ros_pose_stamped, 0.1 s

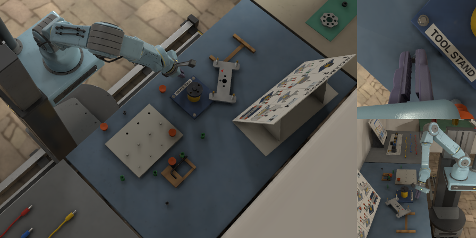R 350 -401 832, 43 -29 -86, -56 -83 0, 6. Base. Camera -267 -945 2387, 28 25 -93, 70 -72 2
pose: {position: {x: 0.3499, y: -0.4006, z: 0.8320}, orientation: {x: 0.921, y: -0.282, z: 0.257, w: 0.076}}
gripper: {position: 0.0063}
base: {forward: 0.0000, left: 0.0000, turn_left: 0.000}

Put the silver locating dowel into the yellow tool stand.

pose: {position: {x: 0.3501, y: -0.4017, z: 0.8430}, orientation: {x: 0.925, y: -0.270, z: 0.258, w: 0.073}}
gripper: {position: 0.0003}
base: {forward: -0.0001, left: 0.0000, turn_left: 0.000}
